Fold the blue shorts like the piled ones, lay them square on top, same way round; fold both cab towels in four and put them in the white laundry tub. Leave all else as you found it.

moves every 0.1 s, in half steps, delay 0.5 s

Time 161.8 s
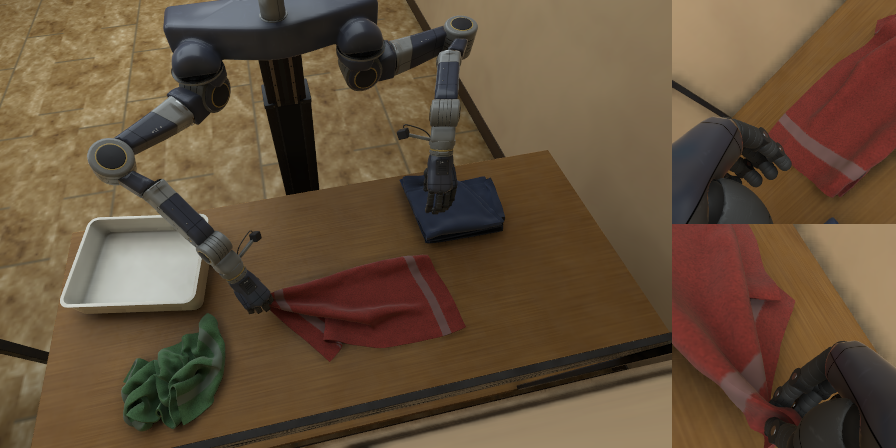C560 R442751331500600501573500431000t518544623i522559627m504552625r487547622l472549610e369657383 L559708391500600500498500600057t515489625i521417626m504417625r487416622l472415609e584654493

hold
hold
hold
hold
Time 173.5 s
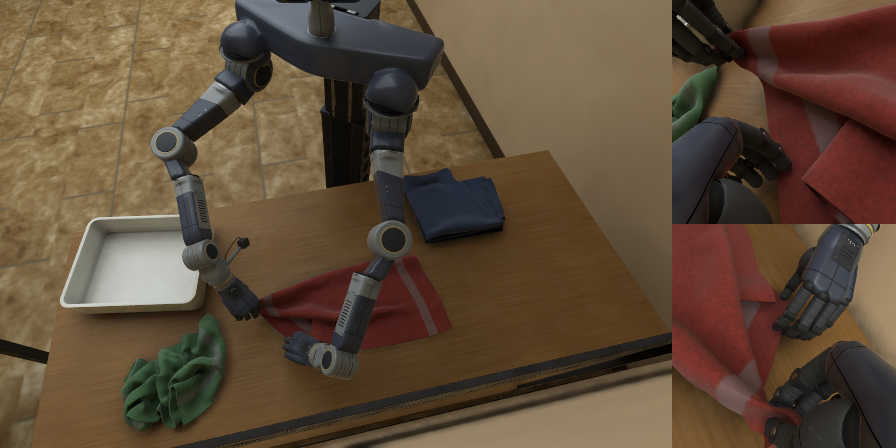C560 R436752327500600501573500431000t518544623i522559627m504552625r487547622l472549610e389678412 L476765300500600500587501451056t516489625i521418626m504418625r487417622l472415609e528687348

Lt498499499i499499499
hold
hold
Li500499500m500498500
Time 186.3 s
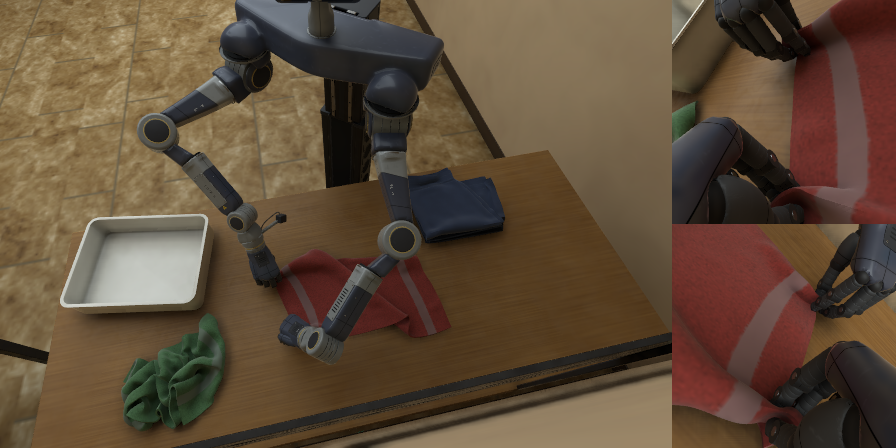C560 R447764355501600500546500411000t518544623i523560627m504554625r487549622l472551610e383667415 L470765311500600500581500441002t514464625i521446626m504447626r487451622l472449610e535689349

R499502508t500495499r500504500 L508506499t501508499i500489499
R499500508t500501500i500500501m500504500r500499500l500498500 L510504499t500497501i500505501m500502500r500505500l500506500
R497500508t500513501i500491501m499497501e500498500 L510504499t500486501i500513502m500504500
R497500508t501522500i500486501m499493501e500498500 L510504499t501477499i500518501m500506499
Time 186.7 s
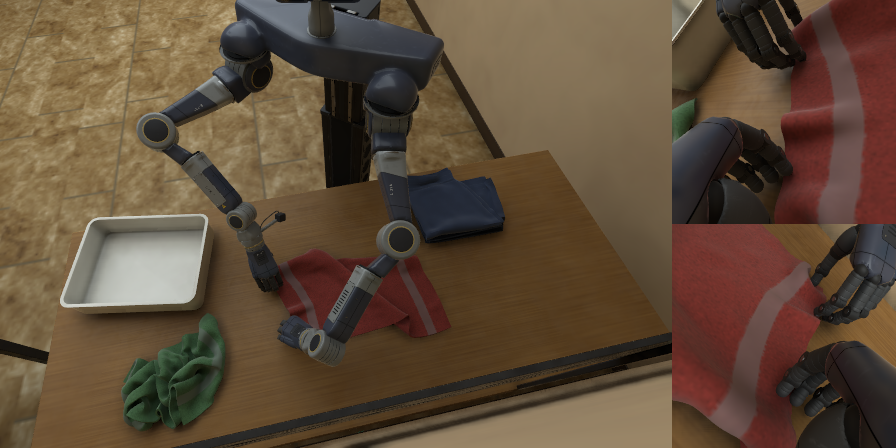C560 R446765356500600500546500411059t515509624i521584625m504583625r487578622l472583610e382668416 L471765310500600500581500441055t515489624i521420624m504419625r487422622l471418610e534689348

R498500506t501523498i500485500m500492500e500498500 L508504499t501477498i500516500m500505499
R498502506t501518497i500488499m500492500r500497500l500497499 L508506499t501487498i500511499m500506499r500505500l500505499
R497502508t500507499i500492500m500492500r500493500l500493499 L508506499t500497500i500507500m500506501r500508500l500508500
R497500508t500500501r500492500l500492500 L508504499t500503501m500505501r500509500l500508500
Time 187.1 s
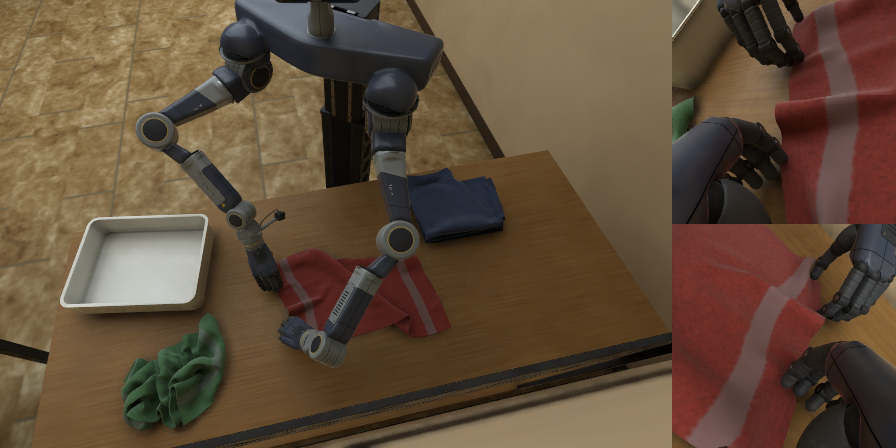C560 R446765358500600500546500411070t515505624i520591624m505591624r487582622l472584610e381669417 L472765310500600500581500441062t515493623i521412624m504418625r487420622l473419610e534689348

R497500508t500496501m500495500r500492500l500493500 L510504499t500504501m500504500r500507500l500506500
R497502508t500496501m500496500r500494500l500495500 L510506499t500504501m500503500r500505500l500505500
R497502508r500496500l500496500 L510506497t500504501
Rt500497501 Lt500504501
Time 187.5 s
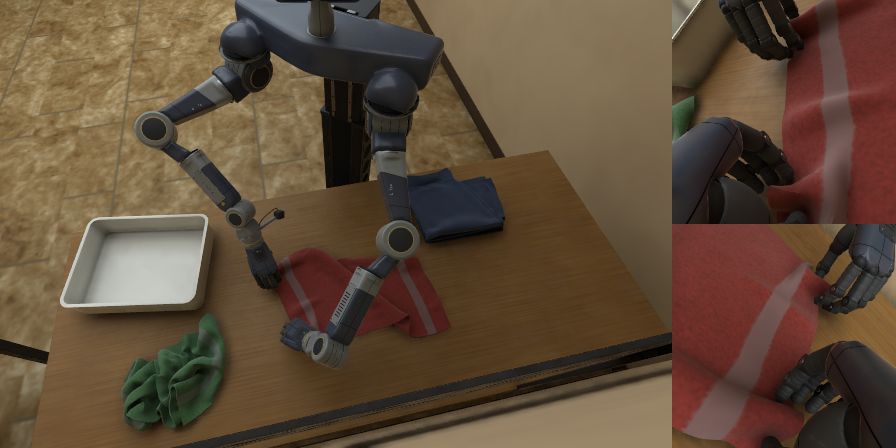C560 R445765359501600500546500411033t516530622i521574625m504582624r487580621l472581609e380668418 L473765309500600500581500441028t516471622i521428624m504426624r487426622l472424609e533688348

Rt500497501 Li500504500r500501500l500501500
Rr500499500l500499500
Rt500498500 Ll500501500
Rt500498500 Lt499503501r500501500
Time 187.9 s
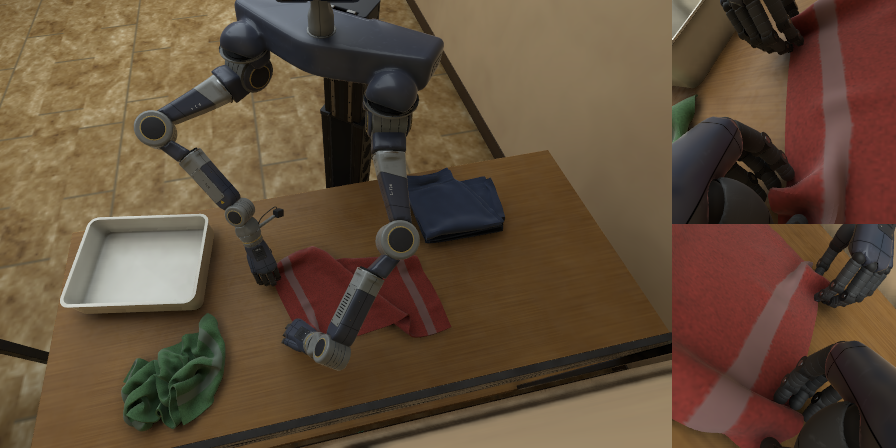C560 R445765360501600500546499411032t516527623i521573625m504577625r488570621l472573609e379669419 L474765308500600501581501441029t516474623i521428625m504431625r487435622l472432609e533688348

hold
R498502504t500498500i500499500m500498500 L508506501
R497502508t500495500i500501500m500500501r500504500l500504501 L510506497t500505501i500501500m500497501r500495500l500495500
R495502510t500490501i500506500m500504500r500511501l500508500 L513506493t500510501i500494500m500490501r500486501l500487501
R495502512t500488501i500509500m500505500r500512500l501511500 L515506491t500513500i500491499m500486500l499482500
R495498512t500490501i500508500m501504500r500511500l501509499 L515504491t500512500i500493500r500486500l501486499
R497480510t500492500i500506500m501502500l500506500 L510486495t500510500i500495500r500491499
R498460506i500502500l499504500 L508464497t501508500
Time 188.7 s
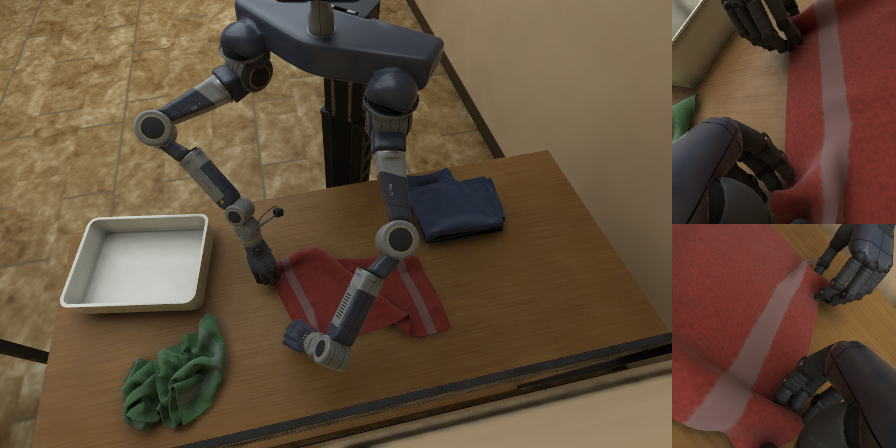C560 R444765360501600500546499411036t515524624i521573625m504577625r488568621l472570609e379669420 L474765308500600501581501441032t515476624i521427626m504431625r487437622l472434609e533688348

R500450504t500499500l499503500e496450496 L506448499t500503500l500499500
R499452506500504500500t500501500i500499500e498452496 L506448502500498500500t500499500i500501500
R501470506500516500500m500499500 L504468502500484500500
R504488504500528500500 L502486500500470500500t500498500
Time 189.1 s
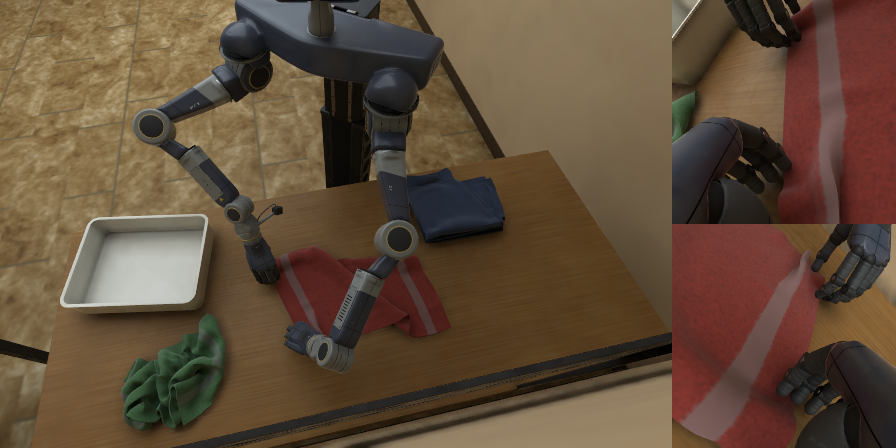C560 R444764362501600500546499411055t515513625i521582626m504584626r488581622l473582609e377669422 L476765306500600500581500441053t515486624i521417625m504418625r487422623l472417610e533688348

R506496504500534500500 L502494500500466500500e541502510
R506498504500534500500 L504496500500466500500t500499500
R506498502500534500500 L504496500500464502500
R506496502500534502500 L504496502500464502500
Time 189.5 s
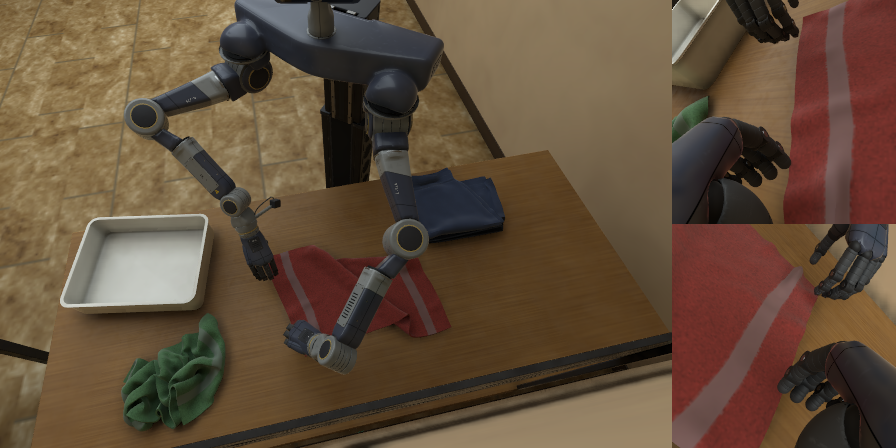C560 R443755363500600500545500411060t515509625i521584626m504584625r487584622l472586609e376660422 L478756305501600500581500441061t515492625i521415626m504417625r487416622l473414609e538684347

R506496504500534502500e517532489 L504494502500466500500
R504498504500534500500 L504494500500466500500
R506498504500534500500 L504496500500464500500e529494510
R506498504500534500500 L502496500498464500500
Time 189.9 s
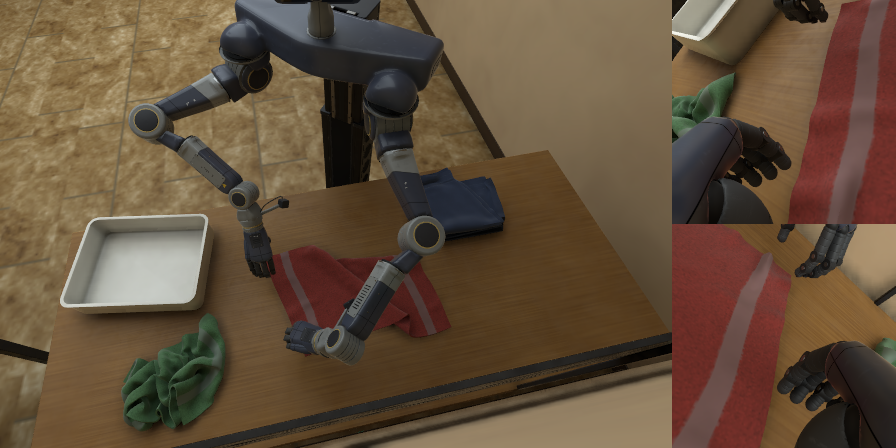C560 R444753364501600500522500402059t515510625i521584626m504583626r487584622l472586609e375670425 L478754305501600500593499463059t515491625i521416626m504417625r487416622l473414609e548685349

R506496504500534500500e524524482 L504494500498466500500
R504496504500534500500 L504494500500466500500
R504496504500534500500 L504496498500464500500
R504498504500534502500 L502496500500464500500e516480501
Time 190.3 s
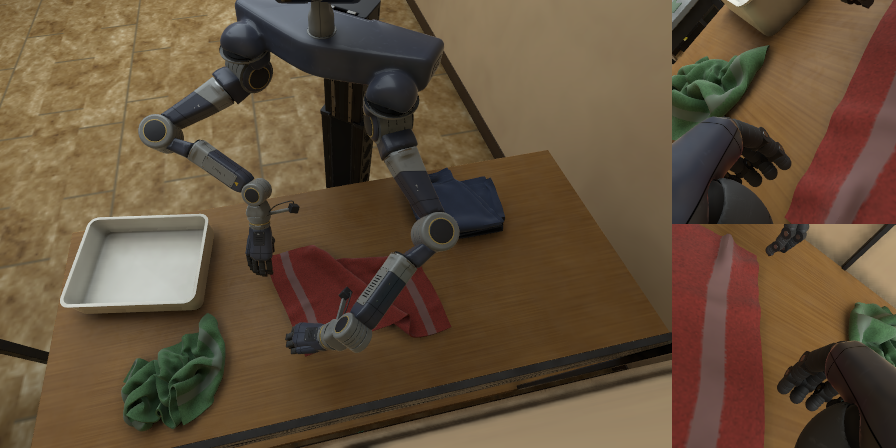C560 R445753364500600500495500400059t515510625i521584626m504583626r487584622l472586609e378678424 L479753304500600501599500490059t515490625i521416626m504417625r487416622l473414609e557686353

R506498504500534502500 L502494502500466500500
R506498504500534500500e532518481 L502494500500468500500
R504498504500534500500 L502496502500480500500
R504496504500534500500 L500498502
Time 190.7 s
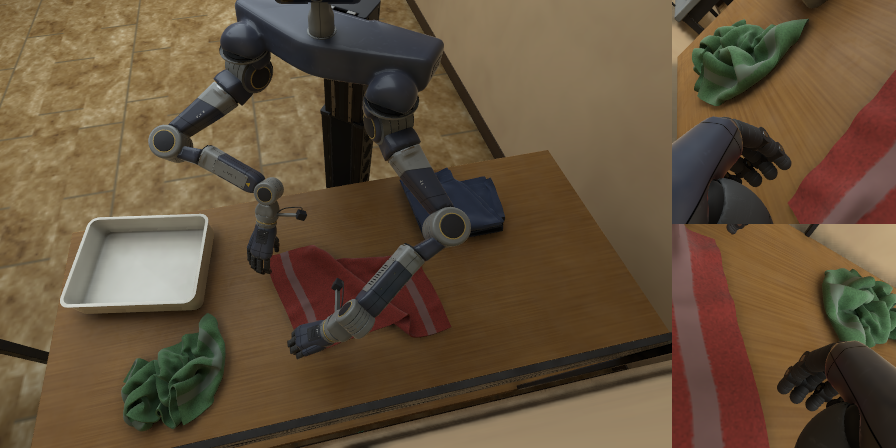C560 R446752364501600500472500404059t515510625i521584626m504583626r487584622l472586609e383684421 L480752304500600500599500514059t515490625i521416626m504417625r487416622l473414609e563684355

R506496504500534500500
R504498504500534500500
R504498504500534500500e533512485
R504496504500532500500
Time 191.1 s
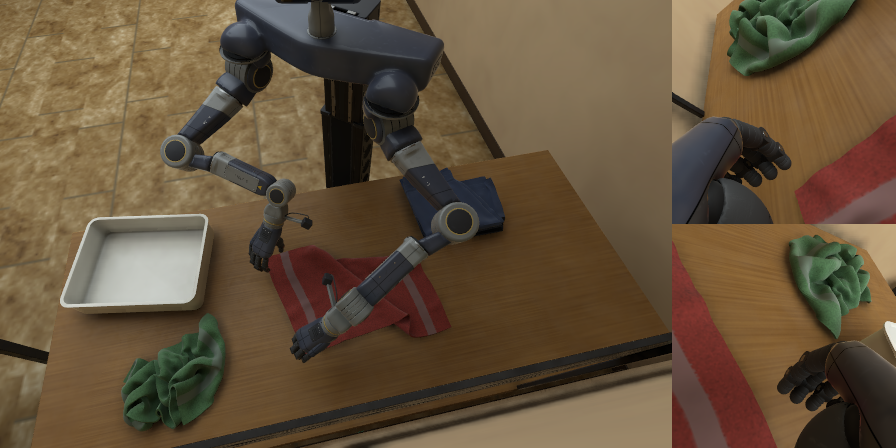C560 R447752365500600500445500417059t515510625i521584626m504583626r487584622l472586609e390689417 L480752303500600500590500543059t515490625i521416626m504417625r487416622l473414609e566680355

R502498504500520500500
hold
R500498502
hold
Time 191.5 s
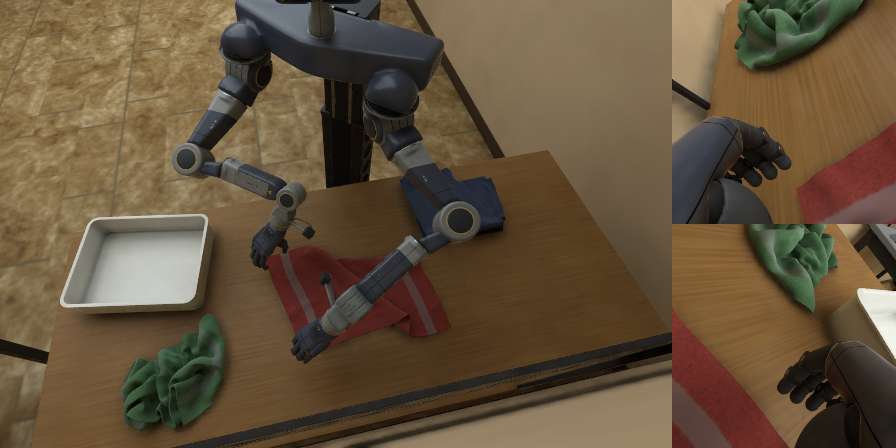C560 R448751365500600500425500434059t515510625i521584626m504583626r487584622l472586609e397694414 L481752303500600500589500545059t515490625i521416626m504417625r487416622l473414609e567679355

R498502502t500503500i500497500m500498500r500498500l500498500 L500500504t500498500i500503500m500502500r500502500l500502500
R495514510500502500500t500504500i500498500 L500512504t500494500i500502500
R494526518t500502500i500498500 L498526506t500498500i500502500
R494530520498502500500t500506500i500497500m500498500 L497530508t500493500i500504500m500502500
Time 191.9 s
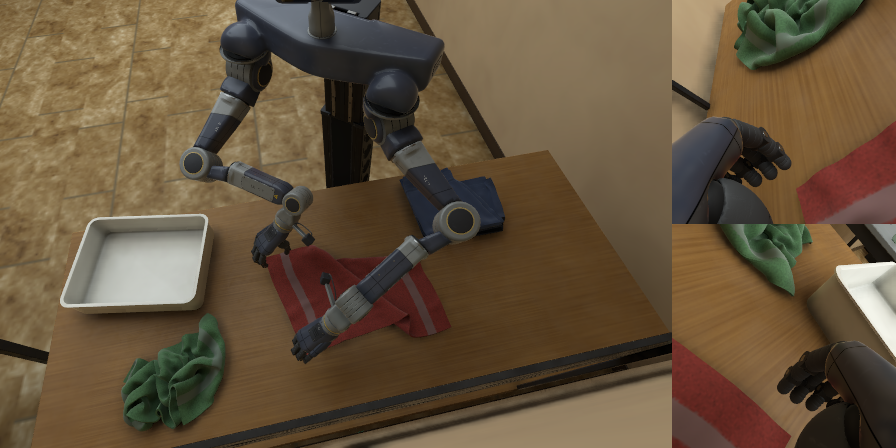C560 R449751366500600500415500447059t515510625i521584626m504583626r487584622l472586609e401695412 L481752303500600500589500545059t515490625i521416626m504417625r487416622l473414609e567679355

R494532520498502500500t499500500i500499500m499500500 L497530508500502500500t500501500i500501500m500501500
R492532519500504500500t500499500e497510510 L497530508m500499500
R492530519 L497530508i500498500m500499500
R497522512 L500522504
R499514506 L500512504
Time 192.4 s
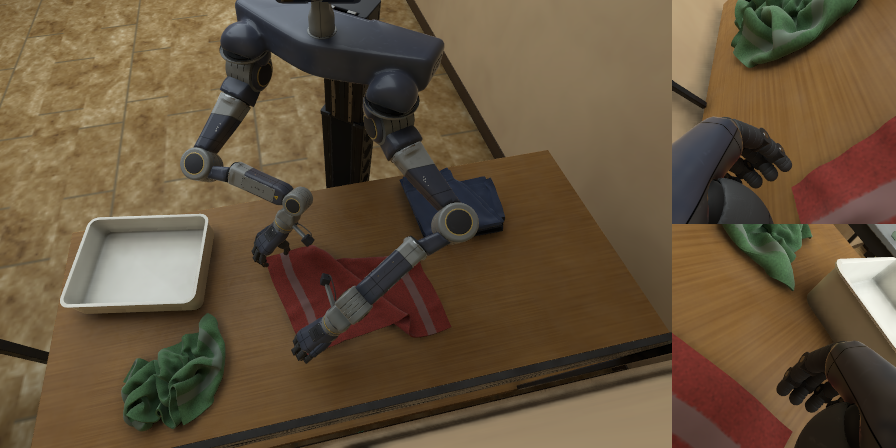C560 R448754367500600500415500448054t515512625i521582626m504582626r488582622l472584609e401697414 L480755304500600500589500545053t515487625i521418626m504418625r487418622l473416609e566681355

R500508502 L500508502
R500508502 L500508502
R500510502 L498508502e494500498
R498508502 L500508504
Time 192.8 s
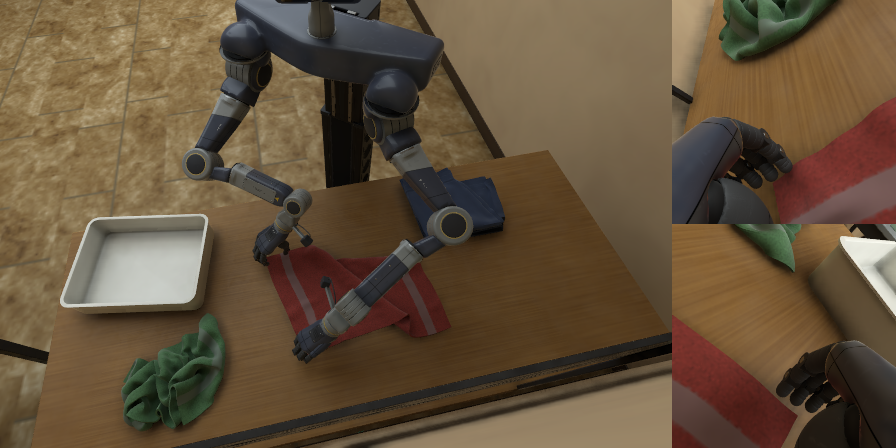C560 R447760370500600500414500450053t515513625i521581626m504581626r488582622l472584609e400700417 L480761305500600501590500544052t515487625i521420626m504419625r487418622l473416609e564686357

R498506502 L500508504
Rm501500500
Rt499500500i501501500
hold
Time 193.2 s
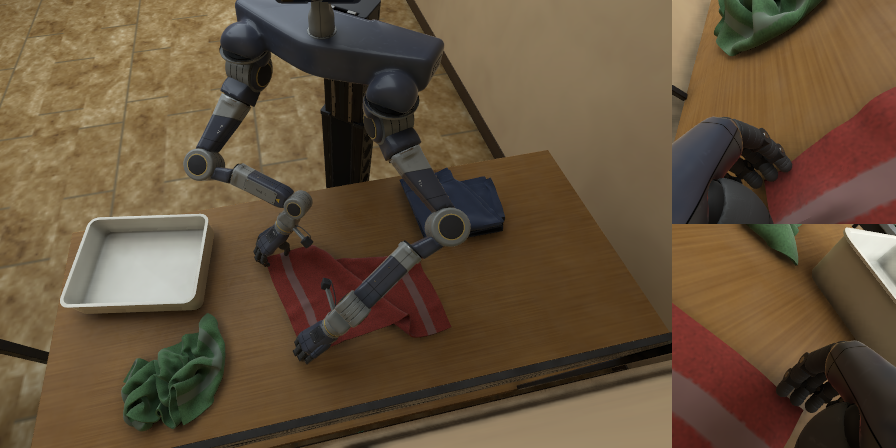C560 R447763371500600500414500450053t515513625i521581626m504581626r488582622l472584609e400701417 L480764305500600501590500544054t515487625i521419626m504418625r487418622l473416609e564687357

R500504502t499504500i500496500m500496500r500496500l500496500 Lt500496500i500504500m500504501r500504500l500504500
R502504504t500505500i500495500m500495500r500495500l500495500 L502510504t500495500i500505500r500505500l500505500
R504506504i500495500r500495500l500495500 L504510504i500505500m500505500r500505500l500505500
R505506506t500504500i500495500m500495500r500495500l500495500 L507510507t500495500i500505500m500505500r500505500l500505500
R505504506t500505500i500495500m500495500r500495500l500495500 L509510507t500495500i500506500m500505500r500505500l500505500
R505506506i500495500r500495500l500495500 L507510507t500495500m500505500r500505500l500505500
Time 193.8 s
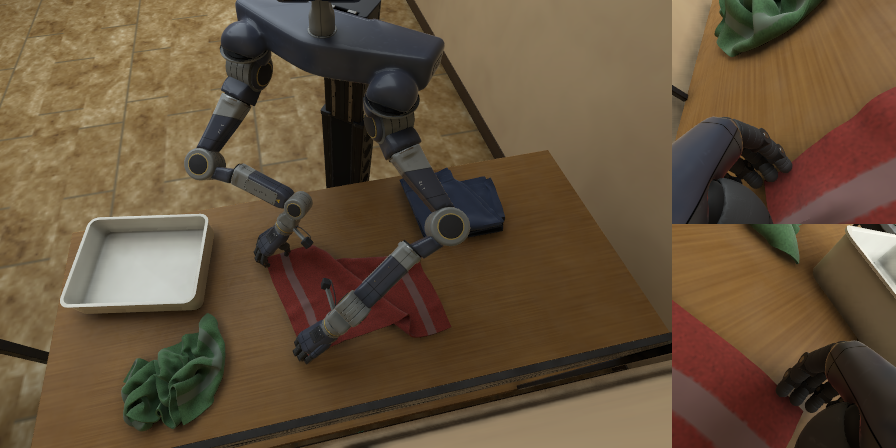C560 R447765371500600500414500450053t515512625i521581625m504581625r488582622l472584609e401701417 L480765305500600500590500544054t515488625i521419626m504419625r487418622l473416609e563687357

R505506506t500505500i500494500m500496501r500495500l500495500 L507510507500502498500t500495500i500506500m500505500r500505500l500505500
Rt500505500i500494500m500496501r500495500l500495500 L507510509t500495500i500506500m500505500r500505500l500505500
R505506506t500505500i500494500m500495500r500494500l500495500 L507510507t500495500i500506500m500505500r500505500l500505500
R505506506t500506500i500494500m500494500r500494500l500495500 L507510507t500495500i500507500m500505500r500505500l500505500
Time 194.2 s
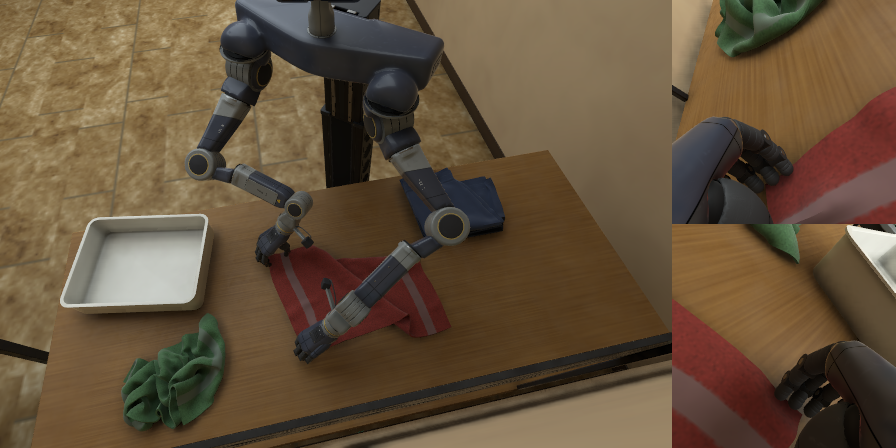C560 R447765372500600500414500450046t515515625i521576626m504576625r488576622l472578609e401702417 L480765305499600500590501544047t515485625i521423626m504424625r487424622l473422609e564687357

R506506504t500506500i500494500m500495500r500494500l500495500 L509510507t500494499i500507499m500505500r500505500l500505500
R506506504t500506500i500493500m500495500r500494500l500495500 L509510507t500494499i500507499m500505500r500505500l500505500
R505506506t500507500i500493500m500495500r500494500l500495500 L507510507t500495500i500507500m500505500r500505500l500505500
R505506506t500507499i500493499m500495500r500494500l500495500 L507510507t500496500i500505500m500505500r500505500l500505500
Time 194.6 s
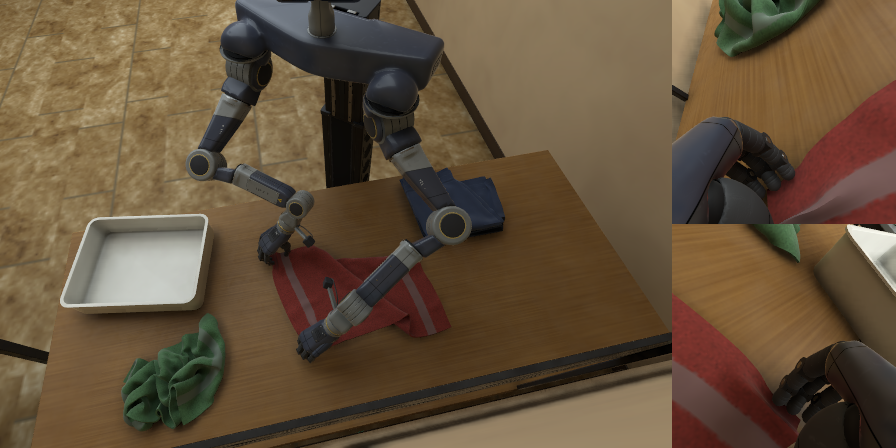C560 R448765372500600500414500450036t515519625i521570626m504571626r488569622l473571609e402702417 L481765305500600499590501544037t515481625i521428626m504430625r487430622l473429609e565687358

R503506506t500508499i500493499m500495500r500494500l500495500 L507510507t500496500i500506500m500504500r500505500l500505500
R503506506t500507500i500493500m500495500r500494500l500495500 L507510507t500495500i500507499m500505500r500505500l500505500
R506506504t500506500i500495500m500495500r500494500l500495500 L507510507t500495500m500504500r500505500l500505500
R506506504t500507499i500493499m500495500r500494500l500495500 L507510507t500495500i500506500m500504500r500506500l500505500
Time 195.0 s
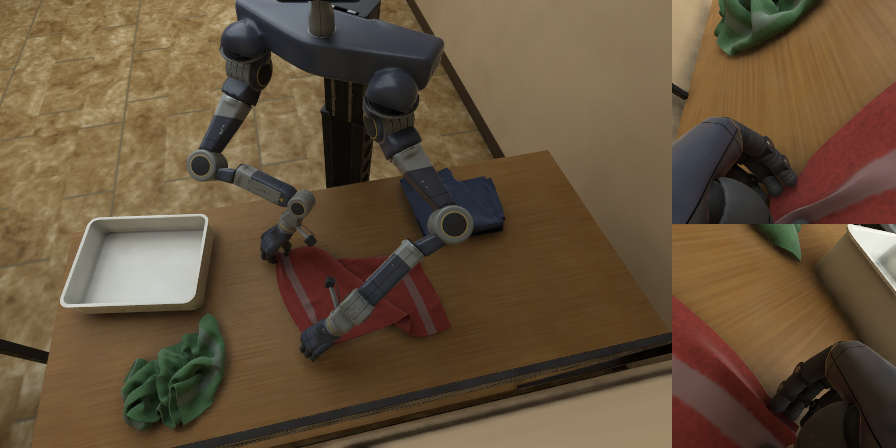C560 R449765373500600500414500450026t515524625i521564626m504565625r488563622l473566609e402702417 L482765306500600499590501544027t515477624i521434626m504434625r487436622l472434609e566687358

R505506506t500508499i500493498m500495500r500495499l500495500 L507510507t500494500i500505500m500504500r500506500l500506500
Rm500495500l500494500 Lt500494500i500505500m500504500r500506500l500506500
Rt500502500i500498500m500497500l500495500 Lt500493499i500502499m500505500r500505500
Rt500512497i499493498m500497499r500499500 Lt500497499m500505500
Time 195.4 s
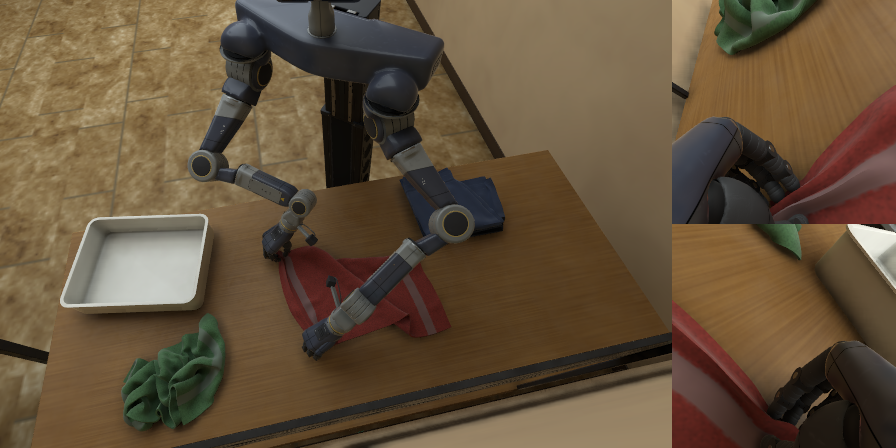C560 R450765373500600500414500450011t515531625i521556626m504558625r488554622l473559609e403703417 L483765306499600499590501544016t515472624i521441626m504441625r487443622l472442609e567687359

Rt501521493i498488496m500494497 Lm500506500
Rt502528489i498485494m500492496 Lt500495499i500502499m500501499
Lt501486497i499506498m500502498
Ri499485494 Lt502478493i499510496m501504497
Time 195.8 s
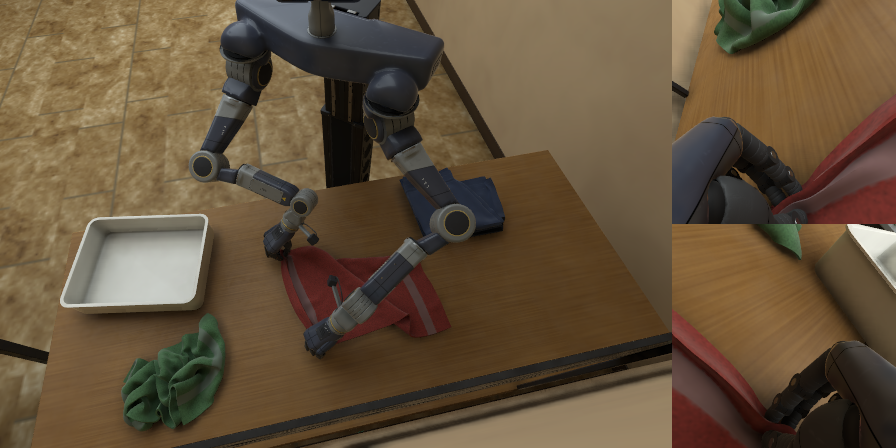C560 R451764374500600500414500450004t515534625i522552626m504554626r487548621l472552610e403703417 L484765307500600499590501544008t515468625i521445626m504445625r487450622l472449610e567687359

Lt502473490i499513495m501506497
Li499514495
hold
R500504502 L502508504m500507497
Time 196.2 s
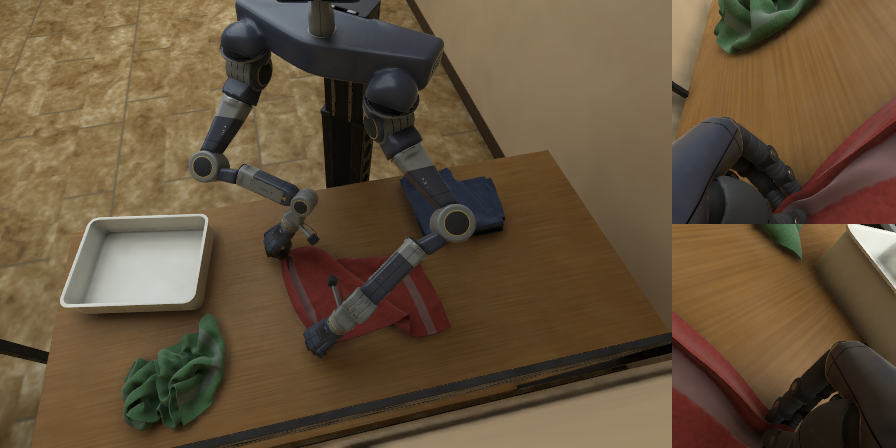C560 R451764374500600500414500450002t515535625i520551626m504553625r487547621l472549609e403703417 L484765307500600499590501543006t515468625i521445625m504448626r487453622l472451609e567687359

R500492500500498502500 L504496504500502500500
R498476498498498504500e499486488 L506480502500504502500
R498466498498496506500e497480484 L506468501498504506500i499514494
R498462498498496506500 L506460502496504506500
R498462498496496506500 L506460502496504506500
R498462498498494506500 L506460501498504506500t502475490e512486503
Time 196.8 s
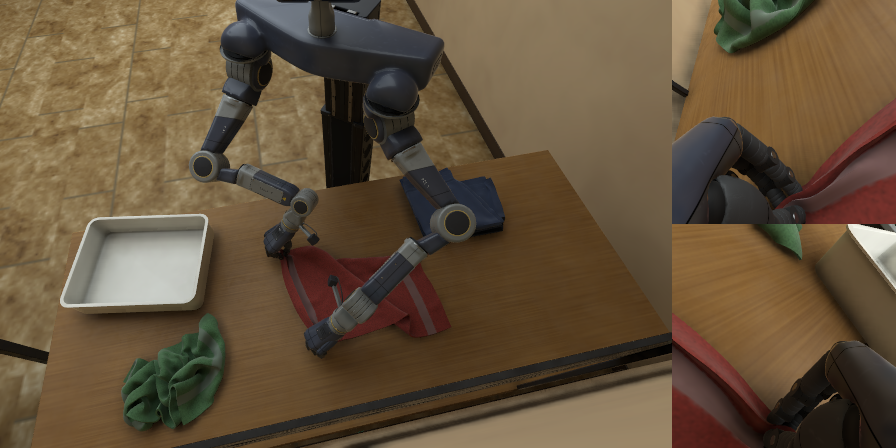C560 R451764374500600500414500450001t515535625i519551626m503553625r487547621l472549609e404703417 L484765307500600499590501544003t515465625i521446626m504448625r487453622l472451609e568687359

R497452492498492506500 L510452503498500506500
R495442488495488508500 L516442505496494506500m501508496
R495438490493486507500e490464481 L519436508494492505500
R497438490493484507500e488460481 L521434508493490507500
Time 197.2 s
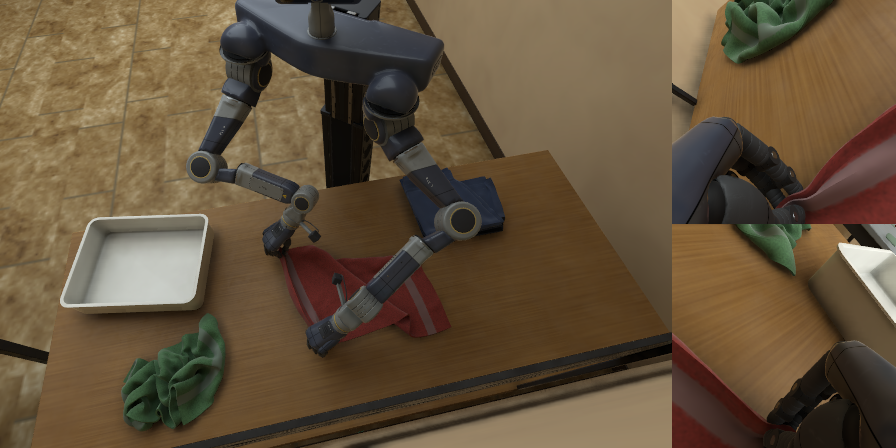C560 R451758372496600498415496447001t514536625i519551626m503553625r487547621l472549609e403700414 L485759307497600498591504541002t515465625i523447626m504448626r487453622l472451609e571686361

R495438490495484508500e489462485 L521436508495490508500
R495436490495486508500e491462485 L520438506495492508500
R495436488495486508500e489462487 L520438506494492505500
R497438488495486508500e491460487 L519436508494492505500
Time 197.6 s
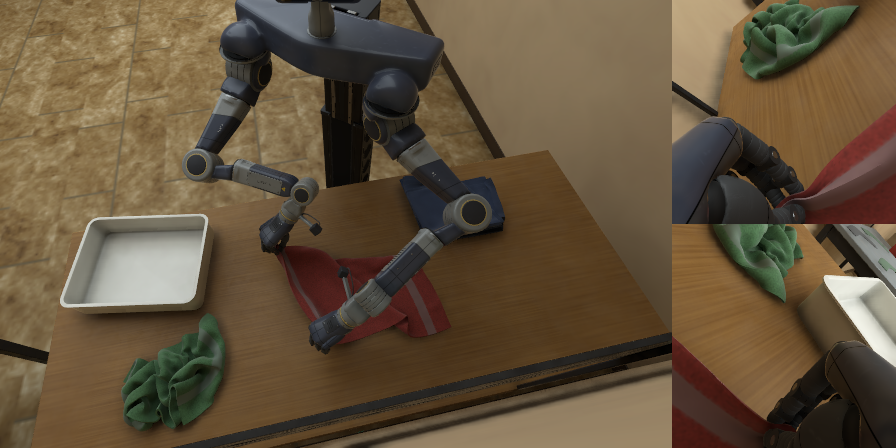C560 R450747370492600495419490442001t515536625i519551626m503553625r487547621l472549609e402695411 L488748306492600495591509541002t515464625i523447626m504447626r487453622l472451609e577682364

R497438490495486508500 L519436508495492508500
R497436490495484508500e489446487 L519436508495490508500e522476524
R495436490493484507500e487422485 L519436508493490507500e522470524
R495438490493486507500e489410487 L519436508494492505500
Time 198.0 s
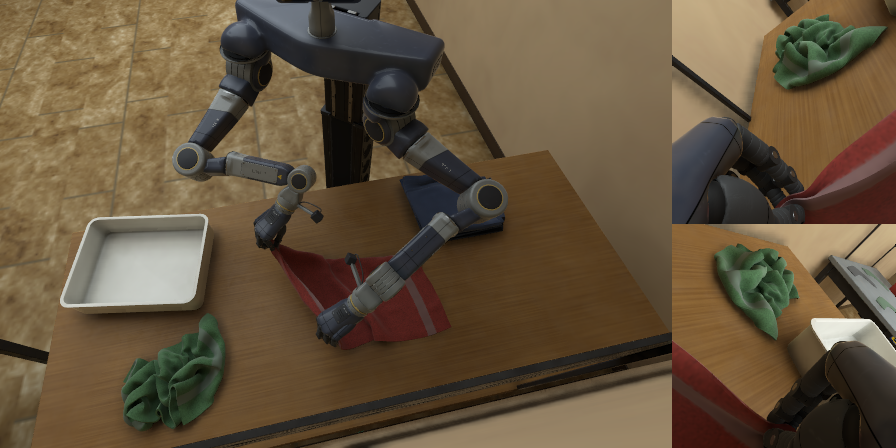C560 R449735367487599490426484434001t515536625i519551626m503553625r487547621l472549609e400686407 L492736307488599490587515546002t515464624i523446626m504447626r487453622l472451609e584676369

R497436492496490506500e493408491 L515436507496492506500
R497434492496492504500 L511434507496492506500
R497432494496492504500e496404506 L511434509496492506500
R496434496494494503500e501398508 L509432509496492504500
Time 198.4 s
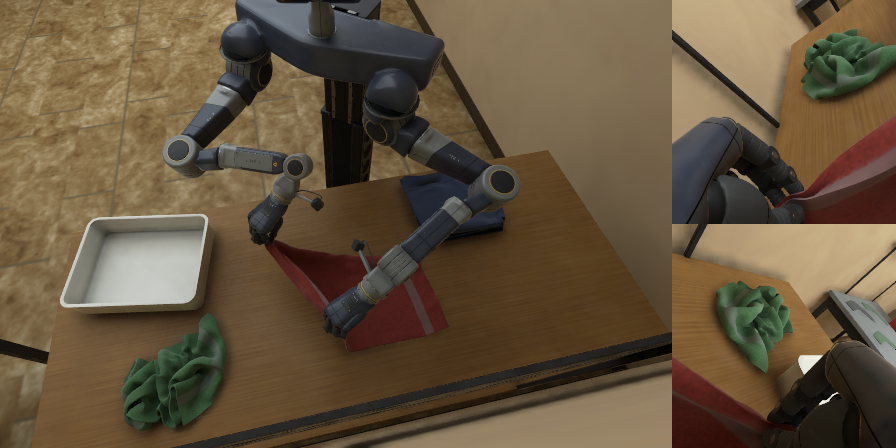C560 R448719364482597485437477426001t515536625i519551626m503553625r487547621l472549609e398676405 L497720308483597484582523552002t515464624i523446626m504447626r487453622l472451609e590670375

R499432494494494505500e499436510 L509432509496492504500
R499432494496492506500e495460512 L509432509496492506500
R497432494496494504500e489462515 L509432507494492505500
R497434494494494503500 L509432507494492503500
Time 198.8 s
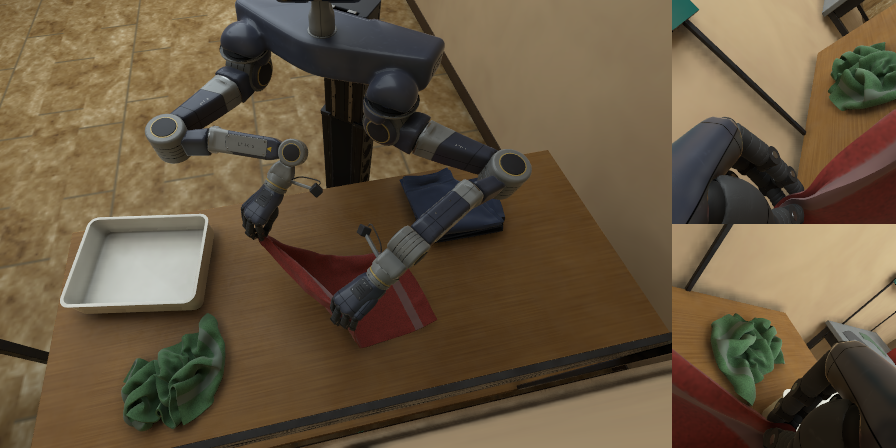C560 R448705361480596479445471422001t515536625i519551626m503553625r487547621l472549609e396658403 L501705309480596479577529556002t515464624i523446626m504447626r487453622l472451609e595664380

R497434494494494503500 L509434509496492504500
R497432494494494503500 L509434509496492506500e507472517
R499432494494492505500 L509432509496492506500e505468516
R498436496494492505500 L509436509496494504500
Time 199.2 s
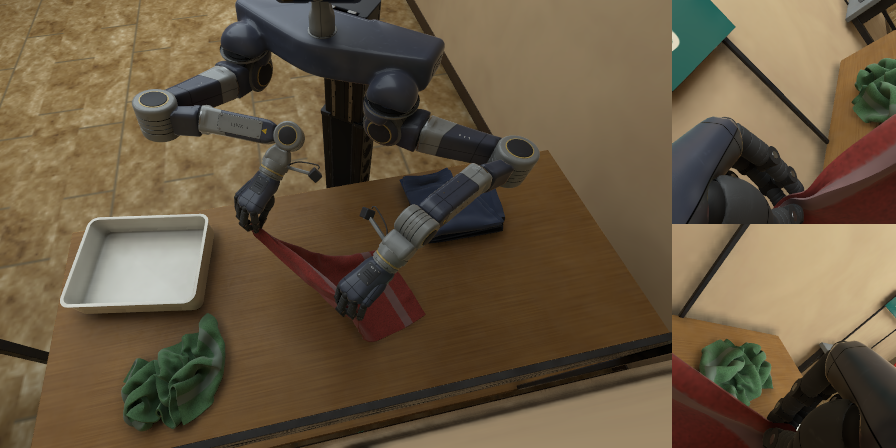C560 R447689359477594474450466420001t515536625i519551626m503553625r487547621l472549609e396641405 L503690310478594474573534560002t514463624i523446626m504447626r487453622l472451609e597657384

R498460498 L505458506496496502500
R498486500
hold
hold
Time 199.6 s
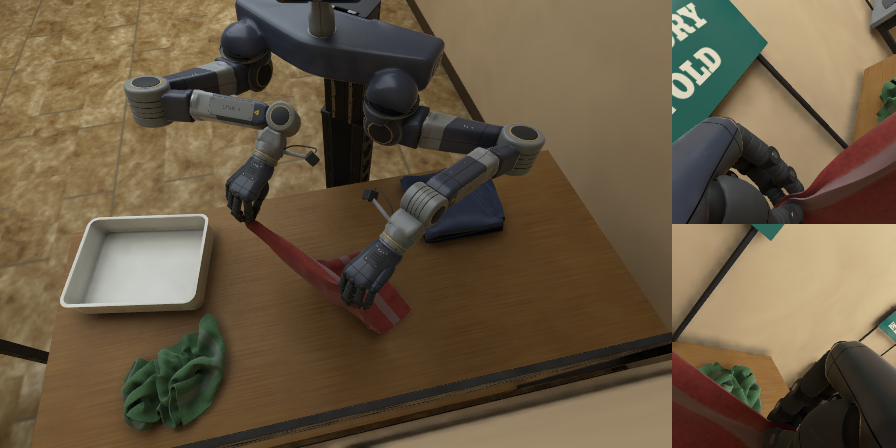C560 R446675356476592469455461420001t515536625i519551626m503553625r487547621l472549609e394634408 L505675311476592469567539563002t514463624i523446626m504446626r487453622l472451609e598651388

hold
hold
R499498506 L499496506
R498500506 L499496506
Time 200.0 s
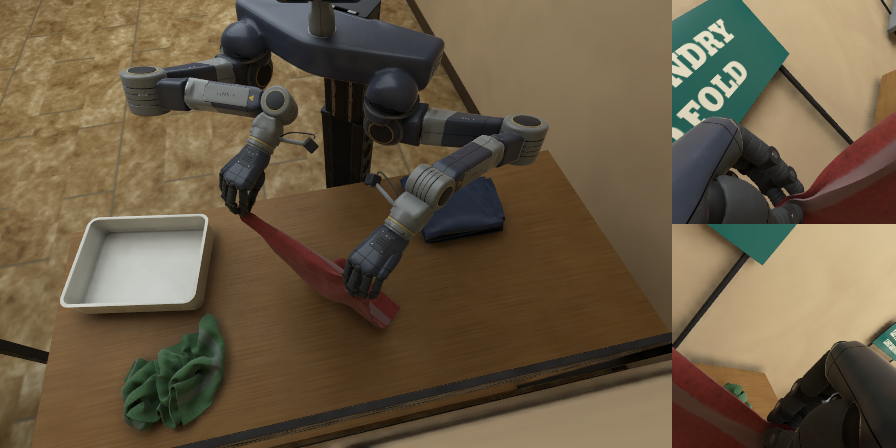C560 R446666355475591466459458419001t515536625i519552626m503553625r487547621l472549609e393630411 L507666312476591466565541564002t514463624i523446626m504446626r487453622l472451609e599647390

R498500506
hold
hold
hold
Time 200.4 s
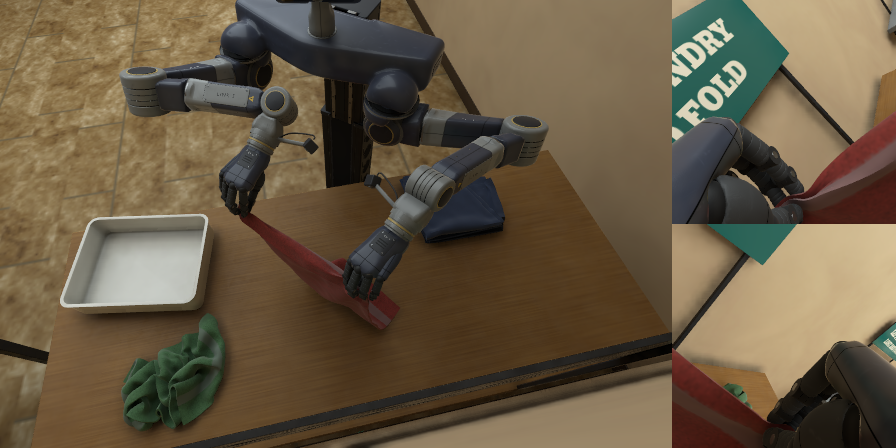C560 R446666355475591466459458419001t515536625i519552626m503553625r487547621l472549609e393630411 L507667311476591466565541564002t514463624i523446626m504446626r487453622l472451609e599647390

R500492504e500488502 L500492504
R500480504e500476502 L500482504e500482500
R498468504e500468502 L500468504e500468498
R498458504e500462502 L498456504e498460498
R500450504e500460502 L498448504e498460496
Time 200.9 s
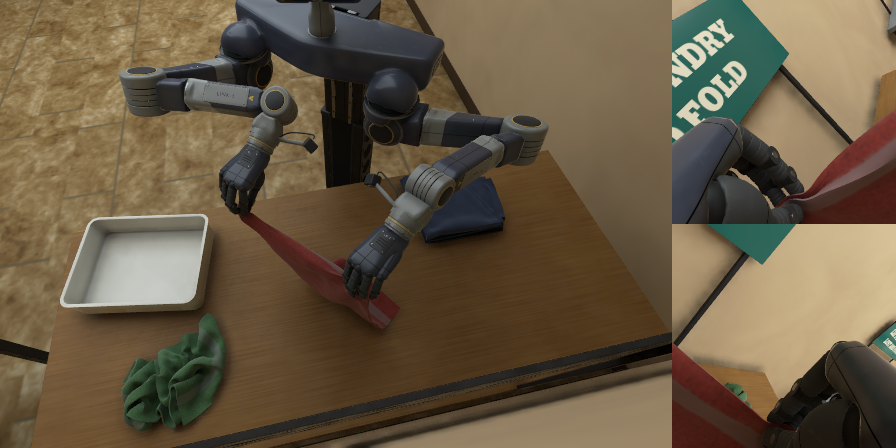C560 R446666355475591466459458419001t515536625i519552626m503553625r487547621l472549609e393630411 L507666312476591466565541564002t514463624i523446626m504446626r487453622l472451609e599647390

R500454504e500462500 L500454504e498464496
R500460502e500462500 L500460502e500462498
R498464502e498464500 L500464502e500464498
R498460504e498462500 L500460504e500462498
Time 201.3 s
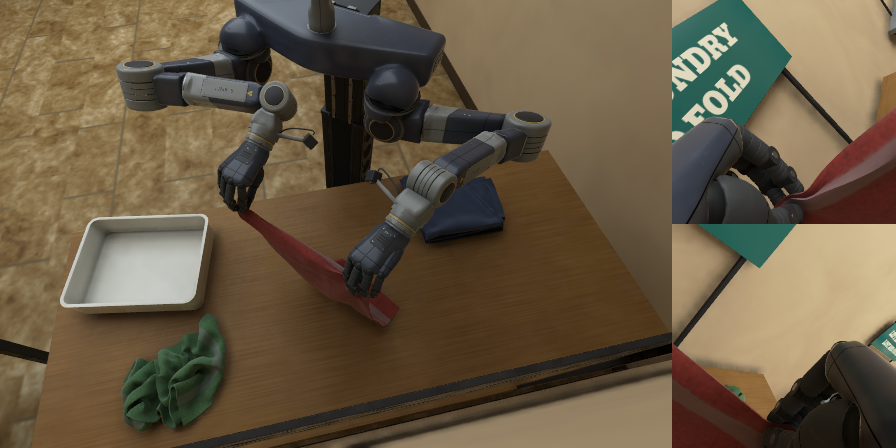C560 R446662355475591466459458419001t515536625i519552626m503553625r487547621l472549609e393626411 L507662312476591466565541564002t514463624i523446626m504446626r487453622l472451609e599643390

R500458504e500460500 L498458506e500460498
R500460504e500462500 L498460504e500462498
R500462504e500464500 L500460504e500464498
R498462504e498464500 L500460504e500464498
